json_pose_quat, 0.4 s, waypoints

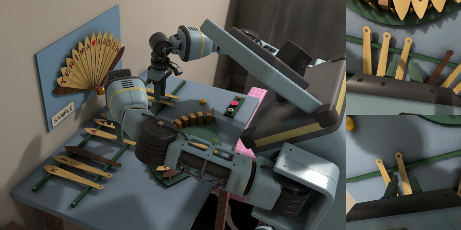R 644 -197 843, 0 0 -100, 4 100 0, 29. L 645 77 839, 0 -2 -100, -3 100 -2, 29. Base. Camera 45 1042 1700, 33 -75 -57, -91 -42 3
{"right": {"position": [0.644, -0.197, 0.843], "rotation": [0.002, -0.018, -1.000, 0.000], "gripper": 0.029}, "left": {"position": [0.645, 0.077, 0.839], "rotation": [0.001, 0.015, -1.000, 0.008], "gripper": 0.029}, "base": [0.000, 0.000, 0.000]}

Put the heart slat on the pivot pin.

{"left": {"position": [0.645, 0.077, 0.824]}}
